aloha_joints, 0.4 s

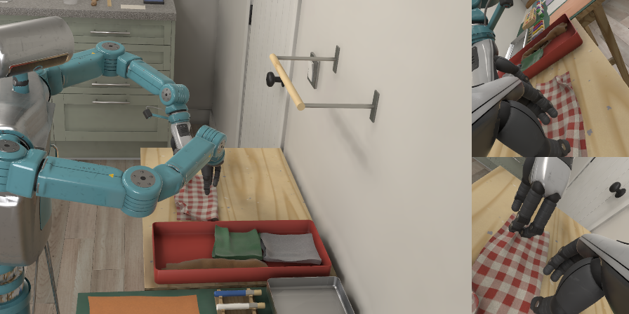R joints 90 10 -74 66 84 -62 -18, 597 48 69, -1 0 -100, 35 94 0, 36, tips 15 21 124, 21 72 125, 4 72 125. L joints 105 49 -100 102 106 -48 -26, 522 147 70, 0 0 -100, -32 95 0, 36, tips 15 -22 124, 21 -73 126, 4 -73 125. Torso joints 218. Base. Camera 358 -1572 1019, 17 87 -46, 99 -15 8
[1.840, 0.863, -1.752, 1.777, 1.857, -0.829, -0.457, 0.38, 0.015, -0.022, 0.124, 0.021, -0.073, 0.126, 0.004, -0.073, 0.125, 1.562, 0.166, -1.298, 1.155, 1.467, -1.079, -0.309, 0.37, 0.015, 0.021, 0.124, 0.021, 0.072, 0.125, 0.004, 0.072, 0.125, 0.218, 0.000, 0.000, 0.000]

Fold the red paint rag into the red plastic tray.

[1.804, 0.766, -1.718, 1.671, 1.989, -0.909, -0.721, 0.37, 0.015, -0.022, 0.124, 0.021, -0.073, 0.125, 0.004, -0.073, 0.125, 1.568, 0.016, -1.258, 0.903, 1.563, -1.127, -0.603, 0.37, 0.015, 0.021, 0.124, 0.021, 0.072, 0.125, 0.004, 0.073, 0.125, 0.218, 0.000, 0.000, 0.000]
